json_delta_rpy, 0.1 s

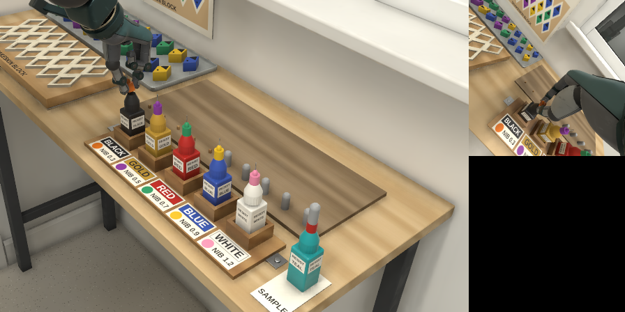R 551 182 121, 0 0 -100, 95 32 0, 2, tips 15 34 124, 16 58 125, 7 45 63. Camera 206 -633 606, 46 67 -58, 84 -53 6

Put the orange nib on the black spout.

{"arm": {"grip": 0.00}}
